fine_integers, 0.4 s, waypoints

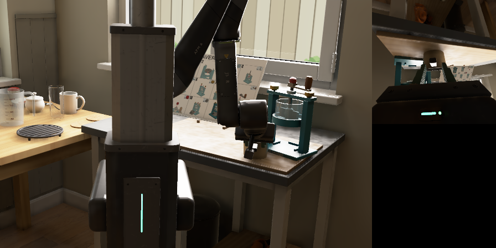R 183 -349 77, 76 -23 -60, 29 96 0, 40. Base. Camera -1136 -4 505, 96 -9 -27, -9 -100 3
18271,-34945,7734,3279,21989,-1645,3968,0,0,0

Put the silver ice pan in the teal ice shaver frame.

18256,-34968,6301,3282,21995,-1659,3968,2,-9,-2
